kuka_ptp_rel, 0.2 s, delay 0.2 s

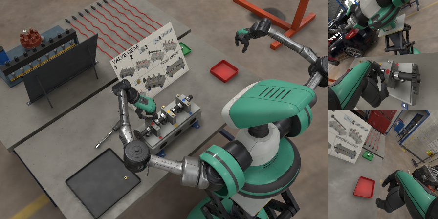R joints 121 87 -87 114 -103 86 -140, 472 -401 251, -1 0 -100, 97 -26 -1, 22, tips 15 21 124, 16 72 125, 6 44 74, -10 40 66, -21 39 60. L joints 108 43 -96 75 133 -101 -100, 490 190 154, 0 0 -100, 72 70 0, 0, tips 18 -35 106, 20 -56 108, 7 -43 68, -10 -40 60, -21 -40 54. Torso joints 227. Base. Camera -256 697 1404, 47 -38 -80, -65 -76 -2

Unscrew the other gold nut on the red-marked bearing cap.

R: PTP_REL {A1 -0.35, A2 0.17, A3 -0.32, A4 0.17, A5 -0.21, A6 -0.45, A7 0.10}
L: PTP_REL {A1 3.10, A2 8.31, A3 -2.92, A4 11.26, A5 -6.48, A6 15.03, A7 22.78}
L: SET_middle({middle_x 0.0, middle_y 0.0, middle_z -1.9})
L: SET_little({little_x -0.3, little_y -0.8, little_z -1.0})
SET_torso({t1 2.8})
